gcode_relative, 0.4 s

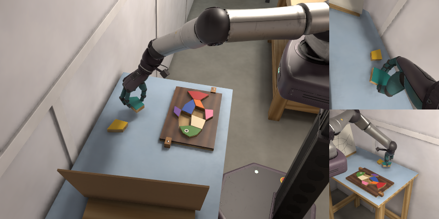R 645 137 58, 0 0 -100, 62 78 0, 43, tips 15 19 124, 23 75 125, 6 77 125, -10 41 57, -22 41 51. Base. Camera 204 923 909, 26 -66 -71, -92 -38 1

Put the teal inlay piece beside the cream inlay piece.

G91 G1 X-91.6 Y-5.9 Z6.1 A0.1 B0.2 C-18.2 S27.6
M100 (ring) -0.9 1.7 -0.5
